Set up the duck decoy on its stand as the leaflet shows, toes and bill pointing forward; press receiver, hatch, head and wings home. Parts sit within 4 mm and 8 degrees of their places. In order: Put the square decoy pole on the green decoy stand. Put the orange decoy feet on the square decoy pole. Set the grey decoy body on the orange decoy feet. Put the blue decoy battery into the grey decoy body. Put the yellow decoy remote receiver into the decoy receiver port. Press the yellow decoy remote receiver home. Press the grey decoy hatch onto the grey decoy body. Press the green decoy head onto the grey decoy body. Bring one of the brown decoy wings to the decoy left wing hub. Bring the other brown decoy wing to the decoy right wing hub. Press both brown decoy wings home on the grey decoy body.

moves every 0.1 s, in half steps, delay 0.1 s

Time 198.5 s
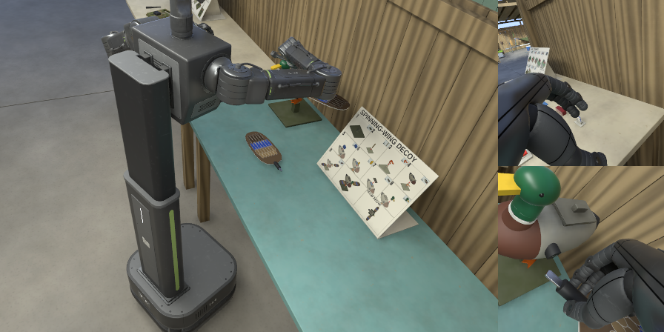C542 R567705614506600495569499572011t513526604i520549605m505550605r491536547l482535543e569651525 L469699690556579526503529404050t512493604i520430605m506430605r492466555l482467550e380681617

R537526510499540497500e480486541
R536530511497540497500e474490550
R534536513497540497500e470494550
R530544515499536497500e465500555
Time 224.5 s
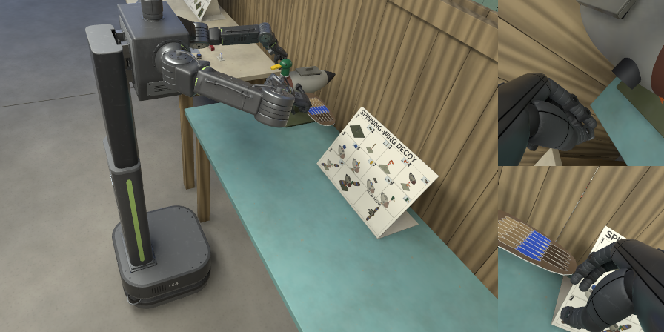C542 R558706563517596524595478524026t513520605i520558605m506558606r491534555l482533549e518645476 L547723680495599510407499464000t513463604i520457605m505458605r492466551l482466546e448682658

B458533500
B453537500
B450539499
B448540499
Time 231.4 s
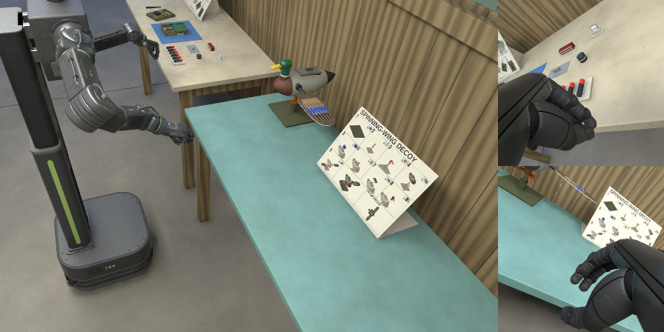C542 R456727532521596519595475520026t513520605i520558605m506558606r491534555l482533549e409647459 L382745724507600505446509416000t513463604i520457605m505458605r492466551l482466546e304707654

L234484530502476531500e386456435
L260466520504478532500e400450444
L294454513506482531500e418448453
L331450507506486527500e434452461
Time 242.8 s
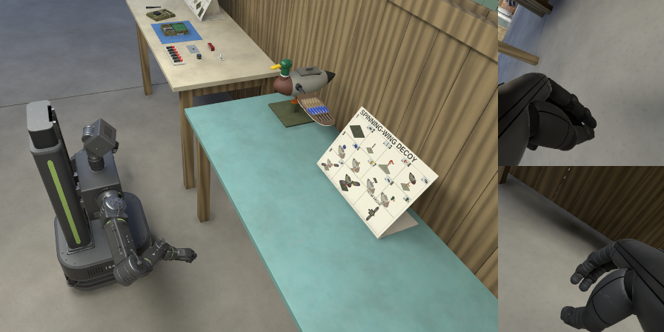C542 R456916531522596519595475520026t513520605i520558605m506558606r491534555l482533549e410836460 L312922729476597509464500407000t513463604i520457605m505458605r492466551l482466546e278881639

R500546500e498548499 L500546500e499548502
R498540499e494546498 L500540500e499546502
R500534500e491542496 L500534500e497542503
R500526500e494534498 L500526500e499532502
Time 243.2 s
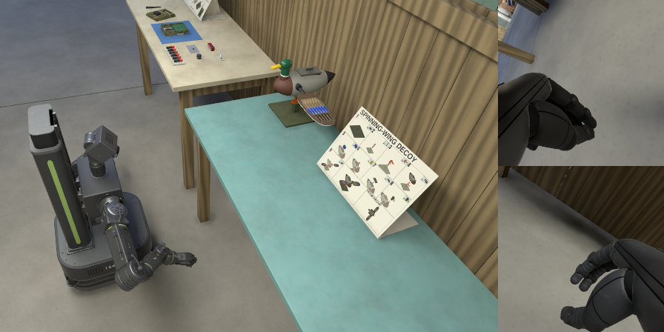C542 R456924531522596519595475520026t513520605i520558605m506558606r491534555l482533549e410844459 L312930730476597510464500407000t513463604i520457605m505458605r492466551l482466546e277889639

R500518500e498522499 L500518500e499522502
Re500510500 L500510500
hold
R500502500
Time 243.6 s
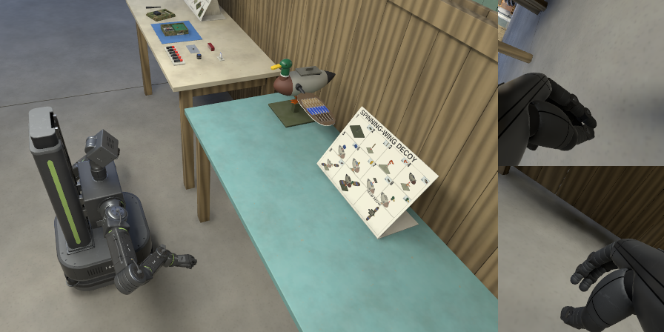C542 R456927531522596519595475520026t513520605i520558605m506558606r491534555l482533549e409847459 L312933730476597510464500407000t513463604i520457605m505458605r492466551l482466546e277892639

hold
hold
hold
hold
B499503496
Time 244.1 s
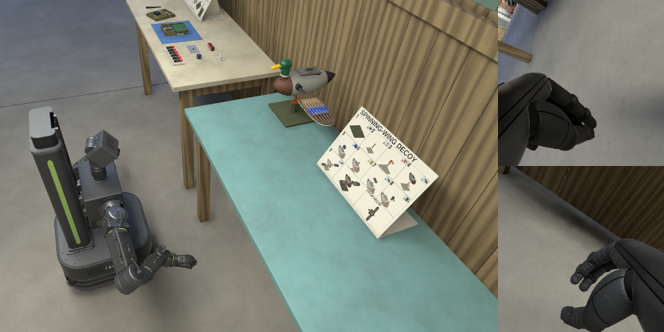C542 R456927531522596519595475520026t513520605i520558605m506558606r491534555l482533549e409847459 L312933730476597510464500407000t513463604i520457605m505458605r492466551l482466546e277892639

B497509489
B495515482
B494520476
B492525470
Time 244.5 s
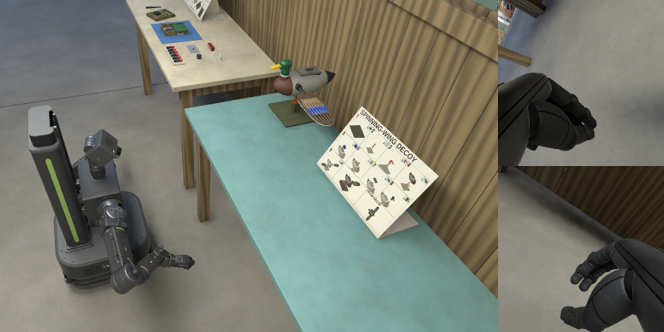C542 R451927531522596518595475516026t513520605i520558605m506558606r491534555l482533549e399847461 L315933734477597511460500408000t513463604i520457605m505458605r492466551l482466546e277892647

B491530463
B490534457
B489539451
B487544446
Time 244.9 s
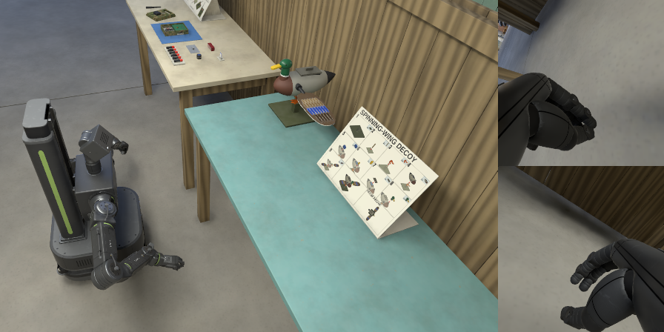C542 R434927528525596515597475502026t513520605i520558605m506558606r491534555l482533549e375847466 L328933749478597514448500415000t513463604i520457605m505458605r492466551l482466546e277892666

B486548441
B486552437
B485555433
B484558429
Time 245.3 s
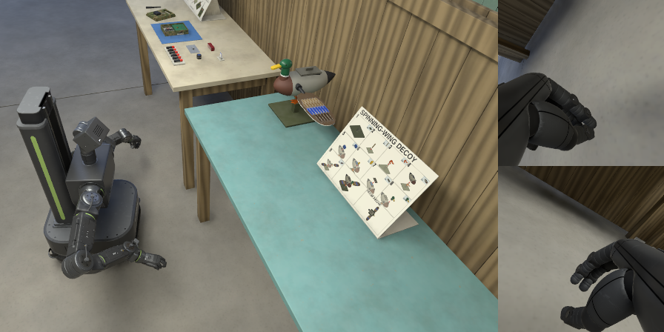C542 R413927530527596511596475486026t513520605i520558605m506558606r491534555l482533549e340847480 L345933765481597517434500425000t513463604i520457605m505458605r492466551l482466546e283892695

B484561425
B483564422
B483565420
B483567419
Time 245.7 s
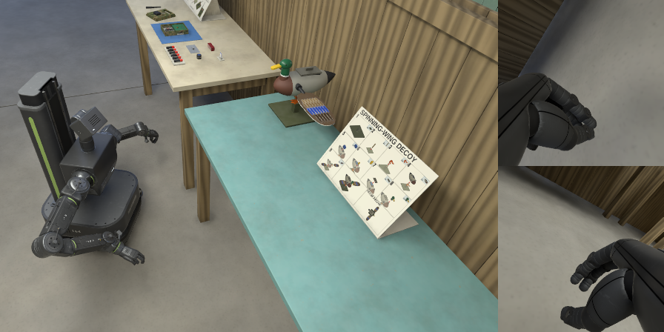C542 R385927536529596504590475465026t513520605i520558605m506558606r491534555l482533549e302847505 L373933781485597521419500442000t513463604i520457605m505458605r492466551l482466546e297892728

B483568418
B482568417
B482568416
B482568417
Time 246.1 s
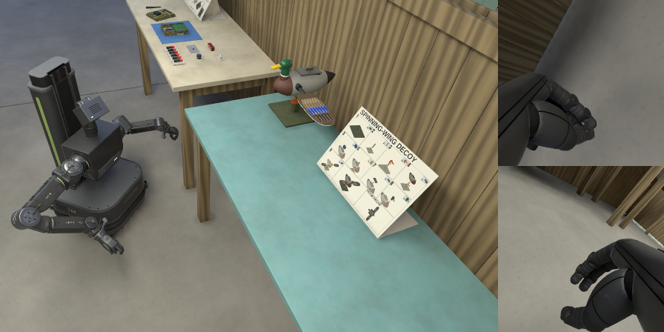C542 R357927551529596497578475443026t513520605i520558605m506558606r491534555l482533549e269847542 L408933791491597524407500464000t513463604i520457605m505458605r492466551l482466546e321892759

B483567418
B483566420
B483564422
B484562424
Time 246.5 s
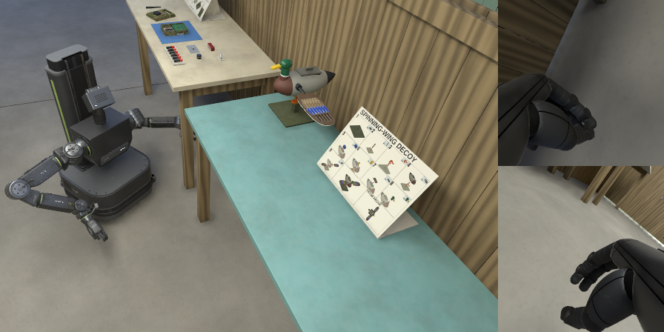C542 R335927572527596490562475425026t513520605i520558605m506558606r491534555l482533549e247847585 L443934792497597525401500489000t513463604i520457605m505458605r492466551l482466546e350892783

B484560427
B485557431
B486553435
B486549439
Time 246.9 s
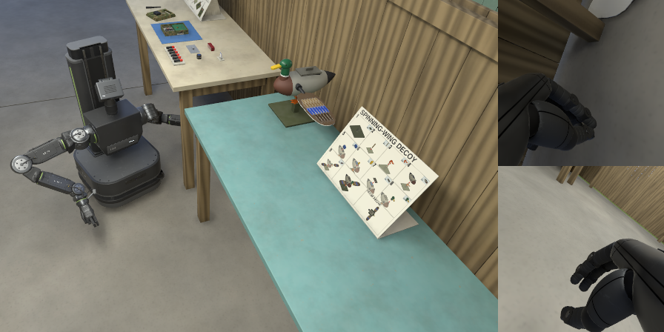C542 R320927595524596484544475414026t513520605i520558605m506558606r491534555l482533549e237847626 L473934785503597525401500511000t513463604i520457605m505458605r492466551l482466546e380892796

B487545444
B488541450
B489537455
B490532461
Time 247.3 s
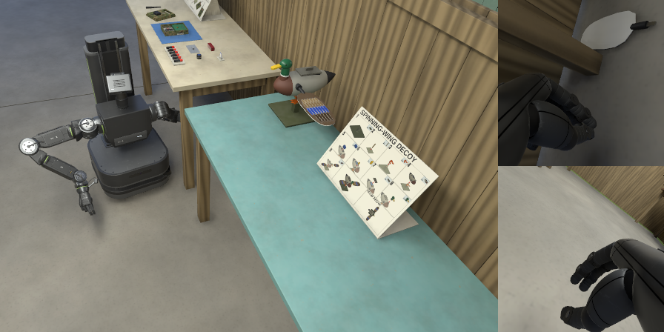C542 R312927614521596480529475408026t513520605i520558605m506558606r491534555l482533549e235847656 L495934776507597525404500527000t513463604i520457605m505458605r492466551l482466546e404892802

B492526467
B494521473
B495516480
B496511487
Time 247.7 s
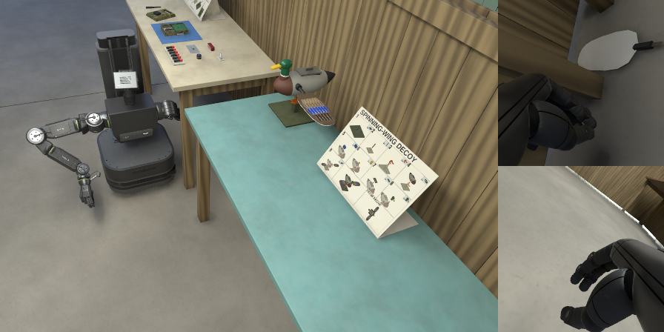C542 R308927626519596478519475405026t513520605i520558605m506558606r491534555l482533549e236847673 L507934769509597524407500537000t513463604i520457605m505458605r492466551l482466546e417892804

B498506493
hold
hold
L501500498
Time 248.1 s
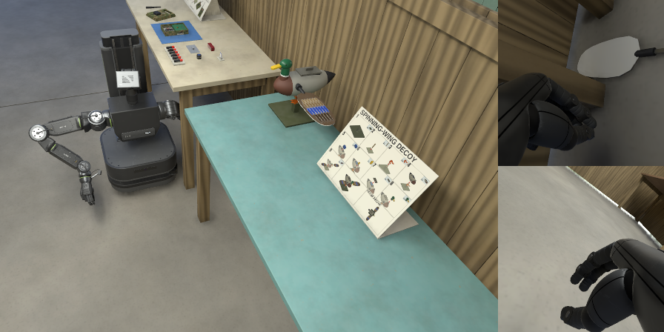C542 R308927627519596478518475405026t513520605i520558605m506558606r491534555l482533549e237847675 L509934768510597524408500538000t513463604i520457605m505458605r492466551l482466546e418892804

L500506489499508502500t500499500i499500500m500500499r500500501l500500501
L501514477496516505500t500507500i501493500m500492500r500500502
L503522462494524508500t500516500i501485500m500484500r500501504l500501502
L504528451492530509500t500518500i500484500m500483500r500501504l500501503
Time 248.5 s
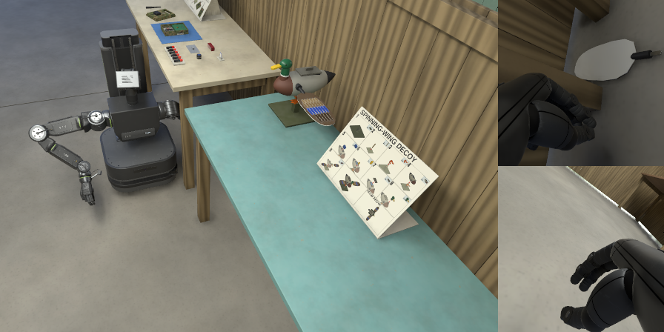C542 R308927627519596478518475405026t513520605i520558605m506558606r491534555l482533549e237847675 L509935765509597522410499544000t513466604i520454605m505454605r492466552l482466547e421891804

L505534443491536511500t500513500r500500502
L506536441491540511500m500495500r500500501
L509538439491540511500l500500501
L513538440491540511500
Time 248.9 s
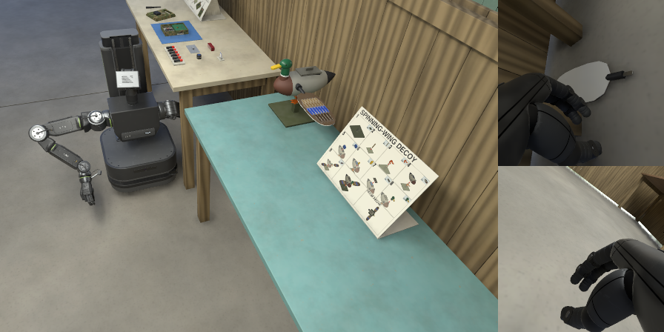C542 R308927627519596478518475405026t513520605i520558605m506558606r491534555l482533549e237847675 L510942755507599515422496563029t513481604i520440605m505439605r492466555l482467549e429889803

L519538441488542512500
L525538443488542512500
L531536448488540512500
L536536452491538511500
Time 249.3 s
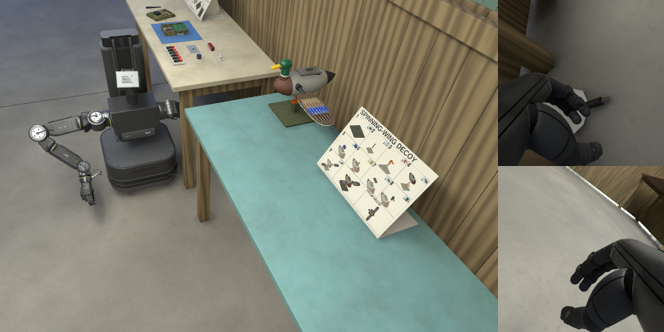C542 R308927627519596478518475405026t513520605i520558605m506558606r491534555l482533549e237847675 L513949744502600508442495581030t513482604i520439605m505439605r492467555l482467550e441887797

L539532456491536511500
L538528462492534509500
L536522468492528508500
L531518474494524504500
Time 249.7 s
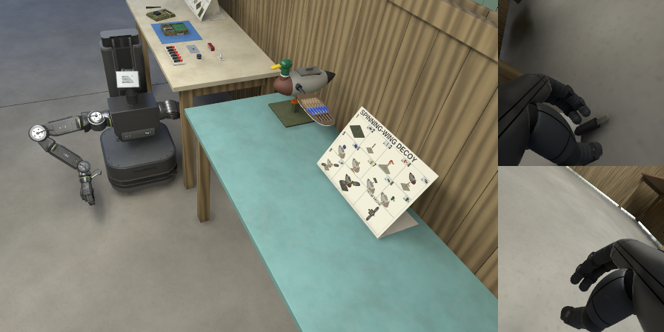C542 R308927627519596478518475405026t513520605i520558605m506558606r491534555l482533549e237847675 L520955736496600502462496592030t513482604i520439605m505439605r492467555l482467550e452889785

L524516480497518503500
L518512484497514503500
hold
hold
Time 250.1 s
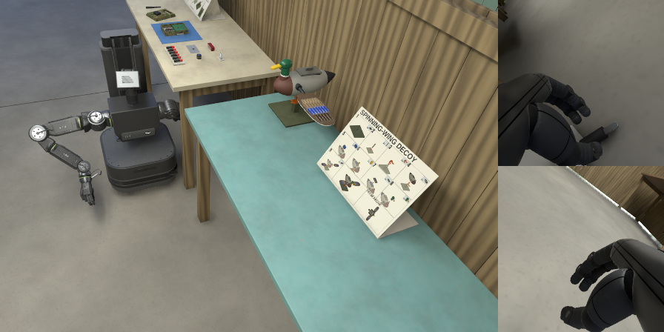C542 R308927627519596478518475405026t513520605i520558605m506558606r491534555l482533549e237847675 L524958732493600500473498596030t513482604i520439605m505439605r492467555l482467550e458890776

hold
hold
L506512501
L512524503
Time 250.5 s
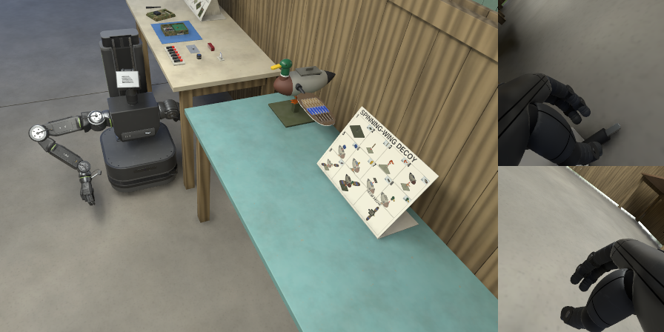C542 R308927627519596478518475405026t513520605i520558605m506558606r491534555l482533549e237847675 L524959732493600500473498596030t513482604i520439605m505439605r492467555l482467550e458890775

L516532503
L516530503
L510526502499500497500
L504522502
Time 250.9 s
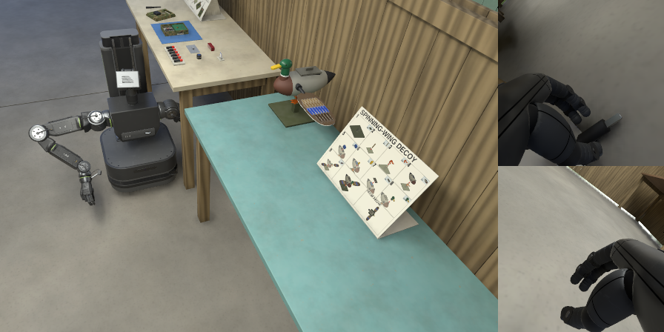C542 R308927627519596478518475405026t513520605i520558605m506558606r491534555l482533549e237847675 L527965732493600499473499596030t513482604i520439605m505439605r492467555l482467550e461890767

L500518500
L498514499
hold
hold
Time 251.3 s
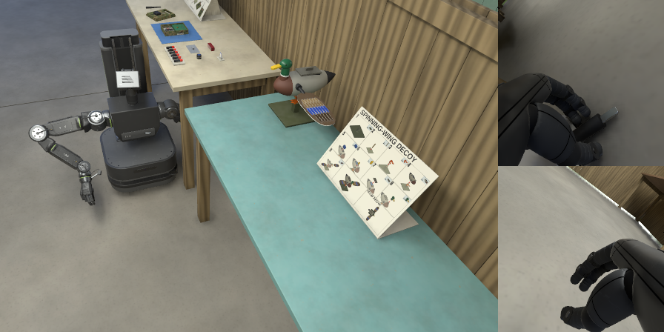C542 R308927627519596478518475405026t513520605i520558605m506558606r491534555l482533549e237847675 L527968732494600499473499596030t513482604i520439605m505439605r492467555l482467550e461891765

hold
hold
hold
L502498501
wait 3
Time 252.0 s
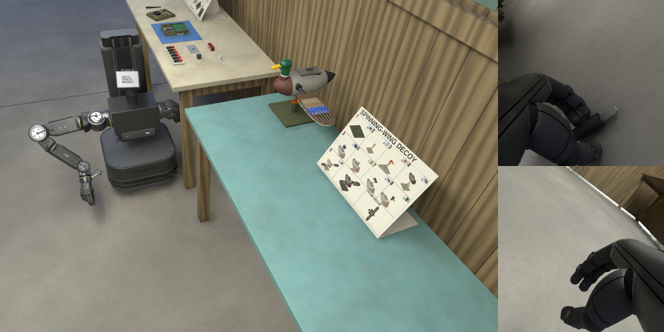C542 R308927627519596478518475405026t513520605i520558605m506558606r491534555l482533549e237847675 L527968733494600499473499596030t513482604i520439605m505439605r492467555l482467550e461891765

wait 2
L500500500
hold
L500502500
hold
L500502500
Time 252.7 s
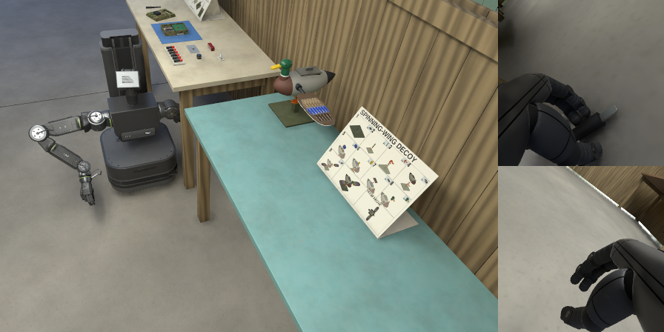C542 R308927627519596478518475405026t513520605i520558605m506558606r491534555l482533549e237847675 L527968733494600499473499596030t513482604i520439605m505440605r492467555l482467550e461891764

L499502502499500502500
hold
L500500500500500500500
Lm500500501
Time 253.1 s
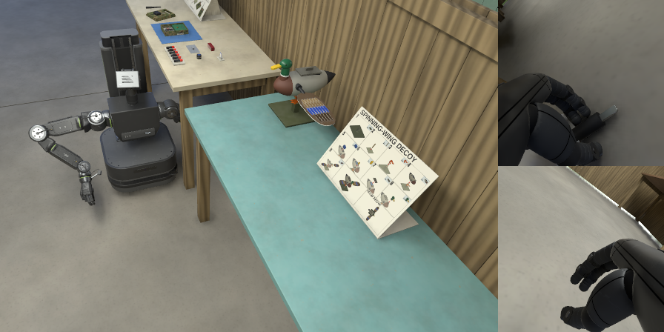C542 R308927627519596478518475405026t513520605i520558605m506558606r491534555l482533549e237847675 L527968733493600499473499596030t513482604i520439605m505439605r492467555l482467550e462891763

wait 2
Lm500499501
hold
Lt500497500i500504500m500503501
Lt500495500i500505500m500505500
Li500505500m500505500
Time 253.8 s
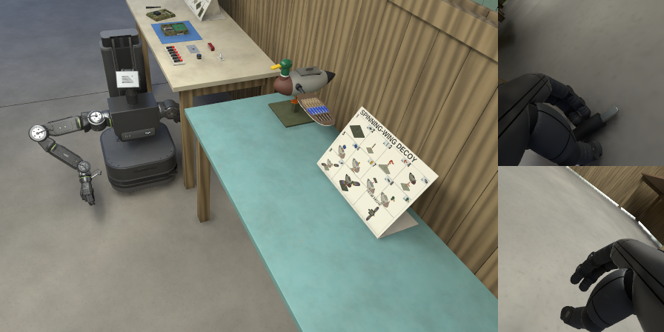C542 R308927627519596478518475405026t513520605i520558605m506558606r491534555l482533549e237847675 L527968732494600499473500596026t513480604i520442605m505441606r492467555l482467550e462891764

Lt500496500i500505500m500506499
Lt500496500i500505500m500506500
Li500505500
Lt500497500i500506500m500505500
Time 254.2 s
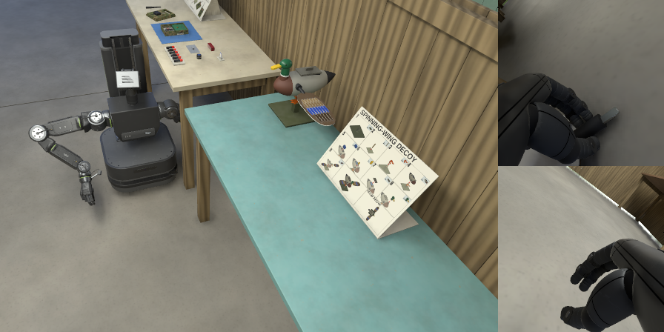C542 R308927627519596478518475405026t513520605i520558605m506558606r491534555l482533549e237847675 L527968732494600499473500596016t513475604i520448606m505446606r492467555l482467550e462891763

Lt500496500i500506500m500506500
Lt500501500i500501500m500506500
Lm500506500
Lt500494499i499505499m500503499
Lt501486496i499509497m499505497r500499499l500500499
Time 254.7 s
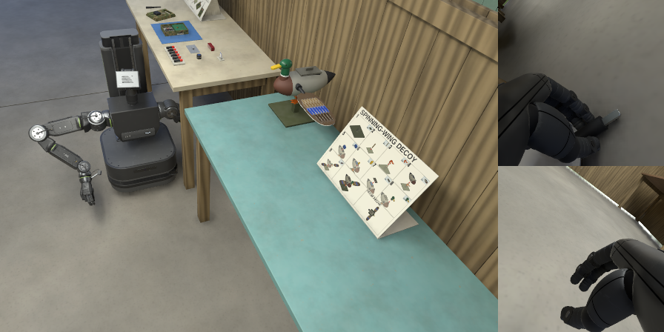C542 R308927627519596478518475405026t513520605i520558605m506558606r491534555l482533549e237847675 L527967732494600499473500596015t513477605i520450606m506450606r492467555l482467550e462891764

Lt502479493i498511496m499508495r500500497l501500498
Lt502479493i498511496m499509496
Lr500500498l501499498
Li498511496r500500498l501500498
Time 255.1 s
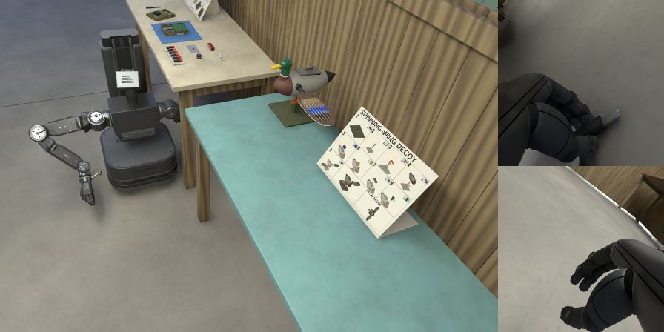C542 R308927627519596478518475405026t513520605i520558605m506558606r491534555l482533549e237847675 L527968732494600499473499596011t512474604i520452606m505450605r492466553l483467548e462891764

Lr500500498l500500498
hold
Lt503480493r500500498l500500498
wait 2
L498490499r500499498l500499499
L493478495
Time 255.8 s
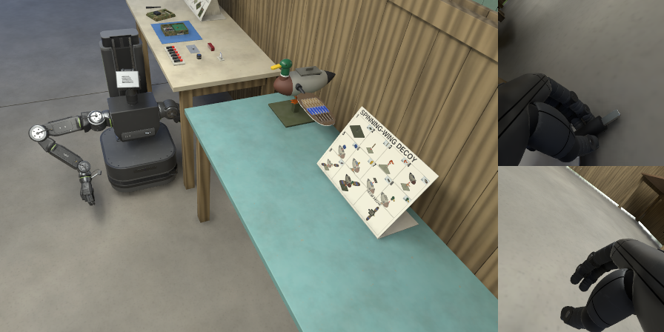C542 R308927627519596478518475405026t513520605i520558605m506558606r491534555l482533549e237847675 L527968732494600499473499596011t512474605i521452606m505450605r492466549l482467545e461891764

L489464486500502500500
L484458478
L475454467500504500500r499499499l500499499
L468450458498504499500
